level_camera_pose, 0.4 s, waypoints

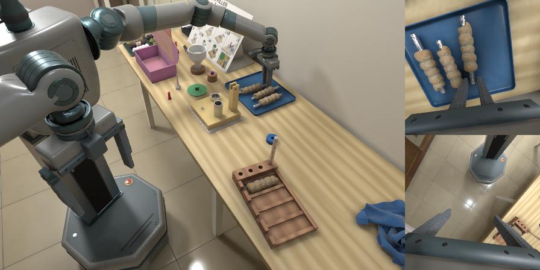R -219 475 319, 0 100 0, 56 0 83, 128. L 310 840 1172, 9 99 4, -37 0 93, 26. Base. Camera 872, -2 72 69, 100 3 0
R445619330500600500556500583128 L578710543509599504463500593026 B500500500

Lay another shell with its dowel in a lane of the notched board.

L578712543510599504463500593022
